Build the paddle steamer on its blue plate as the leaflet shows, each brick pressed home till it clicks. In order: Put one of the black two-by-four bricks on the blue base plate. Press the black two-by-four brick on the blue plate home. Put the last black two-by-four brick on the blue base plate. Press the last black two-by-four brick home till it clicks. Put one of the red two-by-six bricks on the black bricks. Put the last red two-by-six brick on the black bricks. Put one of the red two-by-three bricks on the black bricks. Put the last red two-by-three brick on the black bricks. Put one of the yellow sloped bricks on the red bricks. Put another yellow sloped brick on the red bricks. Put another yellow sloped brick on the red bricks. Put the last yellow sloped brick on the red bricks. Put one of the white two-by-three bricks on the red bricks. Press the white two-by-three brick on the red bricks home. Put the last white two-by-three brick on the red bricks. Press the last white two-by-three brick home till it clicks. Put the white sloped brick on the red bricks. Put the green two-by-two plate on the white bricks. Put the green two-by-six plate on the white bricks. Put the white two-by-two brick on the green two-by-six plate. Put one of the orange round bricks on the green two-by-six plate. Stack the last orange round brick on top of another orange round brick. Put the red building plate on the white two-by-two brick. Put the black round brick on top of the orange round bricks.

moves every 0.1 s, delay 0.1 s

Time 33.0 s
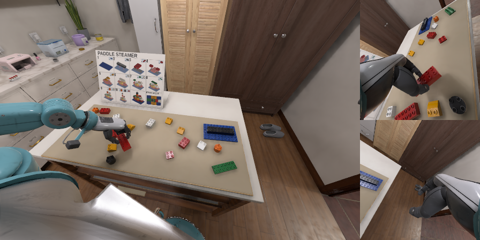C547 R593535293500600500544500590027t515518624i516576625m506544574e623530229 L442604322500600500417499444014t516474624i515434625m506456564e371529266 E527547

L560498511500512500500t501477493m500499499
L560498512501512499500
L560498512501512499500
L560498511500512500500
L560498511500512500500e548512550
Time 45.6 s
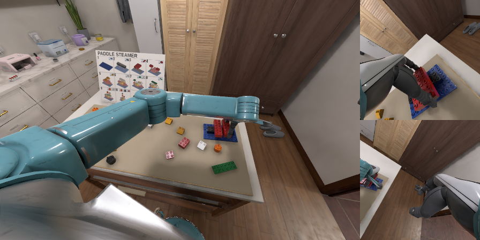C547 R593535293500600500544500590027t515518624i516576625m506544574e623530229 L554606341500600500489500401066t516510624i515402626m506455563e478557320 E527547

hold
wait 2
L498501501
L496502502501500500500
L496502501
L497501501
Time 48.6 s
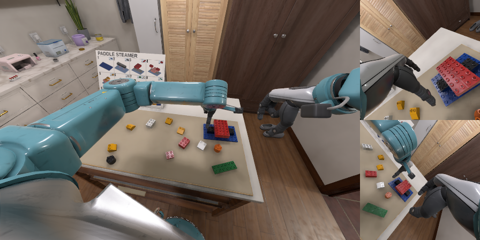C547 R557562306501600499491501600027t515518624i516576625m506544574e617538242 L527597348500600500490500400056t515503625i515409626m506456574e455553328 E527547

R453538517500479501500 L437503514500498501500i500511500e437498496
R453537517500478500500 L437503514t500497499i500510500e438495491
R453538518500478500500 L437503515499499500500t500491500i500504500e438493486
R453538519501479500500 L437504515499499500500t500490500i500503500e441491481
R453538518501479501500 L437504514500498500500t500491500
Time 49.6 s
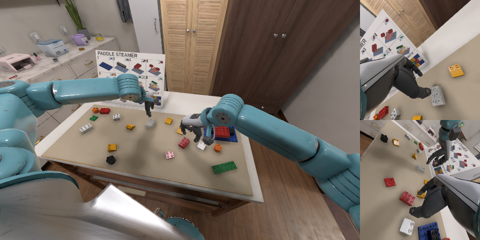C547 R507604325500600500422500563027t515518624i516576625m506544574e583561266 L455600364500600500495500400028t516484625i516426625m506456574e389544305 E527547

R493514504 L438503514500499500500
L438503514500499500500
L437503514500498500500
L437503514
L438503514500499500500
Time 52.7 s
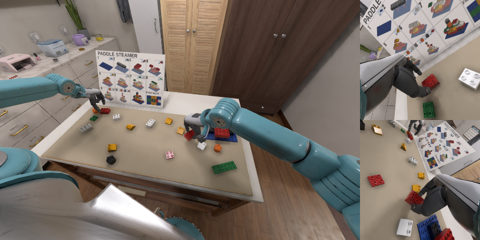C547 R515604332500600500448500585014t515527624i515567625m506544568e585561266 L388607378500600500500500400028t516482625i515424626m506456574e376535287 E527547

R531495518500531500500
R531497518500530499500m500500497
R529500518500529499500
R524505514500523500500e496499503
R517509509501516500500m500501499
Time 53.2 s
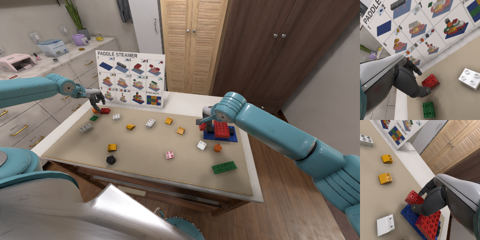C547 R531603341500600499501501600014t515527624i515567625m506544564e584561266 L388607378500600500500500400028t516482625i515424626m506456574e377535287 E527547

R509506505501508499500
R502502502
R500500500
R500500500500500500500
hold
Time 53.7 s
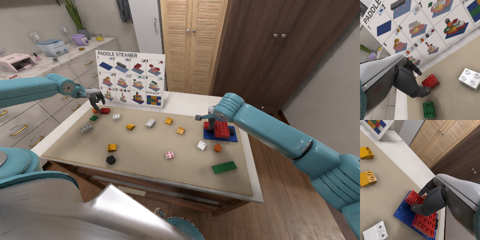C547 R535605343500600500511500599014t515527624i515567625m506545563e583561266 L388607378500600500500500400028t516482625i515424626m506456574e376535287 E527547

hold
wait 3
R502501499501499501500
R503502498501498502500
R503503499
R501504500
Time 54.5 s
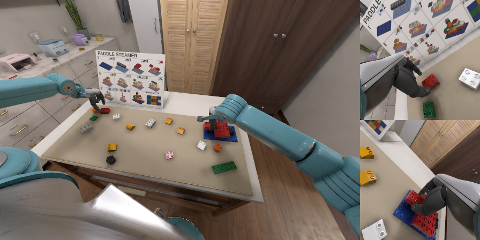C547 R535606343498600501509499600014t515527624i515567625m506545563e585562265 L388607378500600500500500400028t516482625i515424626m506456574e376535287 E527547

R501505500
R501506499
R501507499
R500509499
R501511498
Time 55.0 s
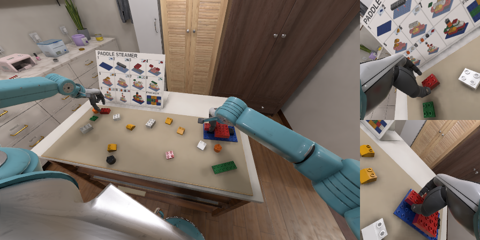C547 R536607343498600502509499600014t515527624i515568625m506545563e585563265 L388607378500600500500500400028t516482625i515424626m506456574e377535287 E527547

R502512498498501499500t500520494i504478493
R501511498
hold
hold
Rt502520494i503479493
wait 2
R501505499t501510498i502489498 L500509501500501500500
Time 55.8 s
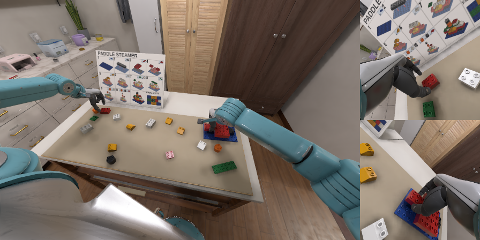C547 R536608343499600501510499599014t515528624i515568625m506545563e585564265 L388607379500600500500500400028t516482625i515424626m506456574e377535287 E527547

R500501500t500499500i500500501 L500517501t499496500i500503500
R500501500i500501500 L500518501t499494500i500506500
R500499499t500499500i500501500 L500512501t500494500
R501488498t500498500i500501500 L501506500t500494500i500506500
R502475496500498500500t500497500i500502500 Lt500495500i500506500
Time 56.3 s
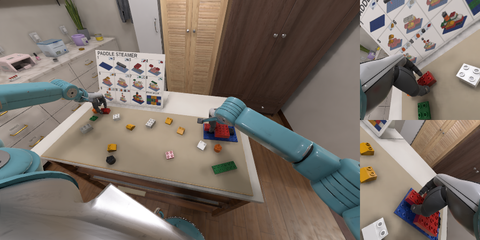C547 R536608342499600500510500599017t515525624i515571625m506545563e585563265 L388614379500600500499500400019t515477625i515429626m506456574e378536289 E527547

R510465483500489500500t500493500i500506499m500499504e526483492 Lt500495500i500506500
R519462468500480500500i500505500m500498507e543481480 Lt501495499i501506499
R526465456500475500500m500498507 Lt501487496i502513496m500500497
R529472450499473500500m500500506 L500498500t502479493i503521493
R531477447499473500500m500501504 L503489499t502477493i503521493m500500497
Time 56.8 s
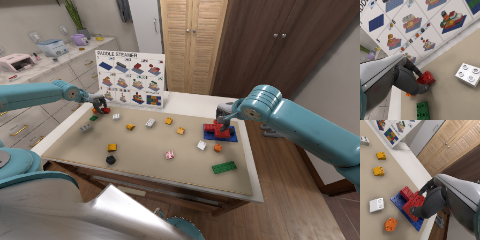C547 R544590328499600501480499598026t515519624i515576625m506543570e605555253 L388614378500600500499500400015t515474625i515433625m506456572e377536289 E527547

R531478446499473500500m500501503 L511479498t502477493i503522493m500500497
R532479445499473500500 L530477493m500500497
R532479446499473500500 L547481489500501500500m500500497
R531481447499473500500 L558487487m500500497
R529484450499475500500 L562491487500501500500
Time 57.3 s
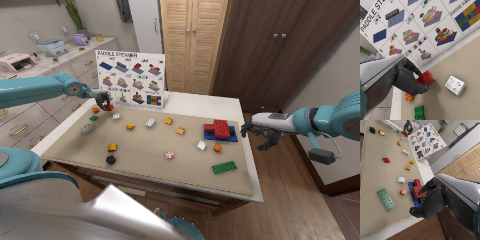C547 R560579302500600501440499580027t515518624i515576626m506544574e621551231 L400605376500600500499500400014t515473624i515433625m506456568e376534286 E527547

R523493460499481500500 L563494486m500500497
R515501473499488500500 L563495486499501500500
R508503487499494500500 L563495487499502499500
L563495487m500499498
L563495486500501500500
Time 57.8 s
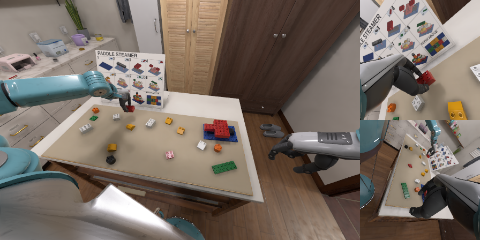C547 R570576284500600501419500559027t515518624i515576626m506544574e627548213 L434601369500600500497500400014t515473624i515433625m506456564e381538294 E527547

L563495485500501500500e529514534
L563495485e534513535
L563495486500502500500e539513535
L563496486
L563495486
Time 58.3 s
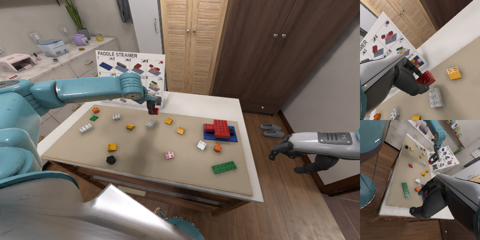C547 R570576284500600500419500559027t515518624i515576626m506544574e627549214 L468598361500600500495500400015t515473624i515433625m506455563e397546312 E527547

R500500500 L563494486500501500500
L563495485500502500500e557507524
L563495486e560505519
L563495486500501500500e562503514
L563495486500501499500e562501509
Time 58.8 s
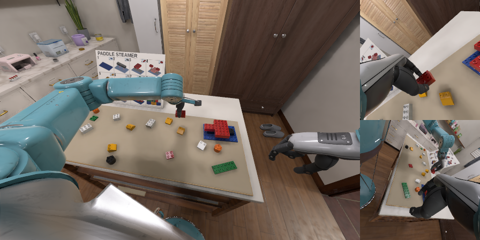C547 R570576284500600500419500559027t515518624i515576626m506544574e627549214 L506595353500600500492500400015t515473624i515433625m506455563e434552328 E527547

L563494486500502499500
L563494485
L562495485500501500500
L563497485500501500500
L562501486501502500500e559494481
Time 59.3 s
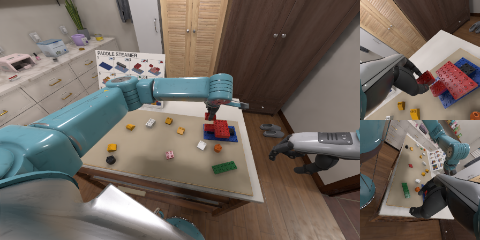C547 R570576284500600500419500559027t515518624i515576626m506544574e627548214 L536593346500600499491499400015t515473624i515433625m506455563e461551327 E527547

L556512487501502499500e552498478
L547524489
L528531494
L511529498
L501518501
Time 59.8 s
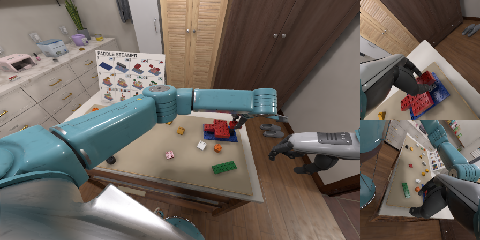C547 R570576284500600500419500559027t515518624i515576626m506544574e626549214 L562601340499600500489500401015t515473624i515433625m506455563e486553316 E527547

L499507501
hold
hold
L500500500
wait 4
L498501500
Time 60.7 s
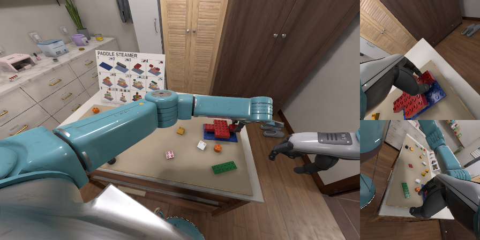C547 R570576284500600500419500559027t515518624i515576626m506544574e627549213 L563605340500600500489500401015t515473624i515433625m506455563e486556316 E527547

L496502500501499500500
L496502500
L498502500
L499503500
L499505500
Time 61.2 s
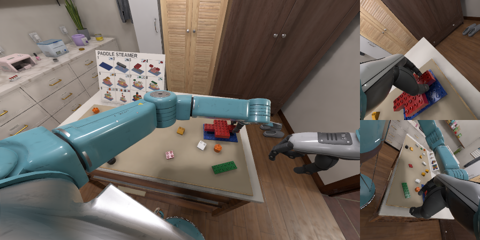C547 R570576284500600500419500559027t515518624i515576626m506544574e627549213 L562607340500600501489501401015t515473624i515433625m506455563e485556316 E527547

L499507500499500501500
L499509500
L499511499
L498511499
L498510499
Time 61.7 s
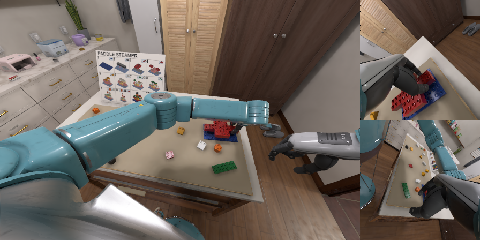C547 R570576284500600500419500559027t515518624i515576626m506544574e627549214 L562608340500600501489501401014t515473624i515433625m506455563e485558316 E527547

hold
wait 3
L499505500t501489497i502512497
L500501500t501500500i500501500
L500501500t500501500i500499500
L500499500t500501500i500499500
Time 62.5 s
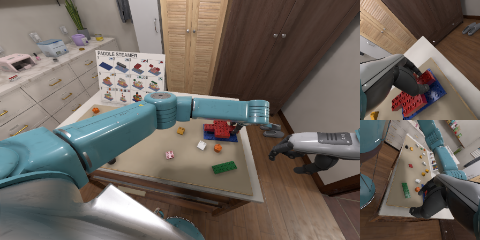C547 R570576284500600500419500559027t515518624i515576626m506544574e627549213 L562608340500600500489500401017t516475624i515431626m506455563e485557316 E527547

L499489500t500501500i500498500
L495477501500502500500t500502500i500498500e494486508
L481474506500514500500t500508500i500493500m500501504e469485522
L465479510500527500500t500507500i500495500m500502507
L454488512499533500500m500502507
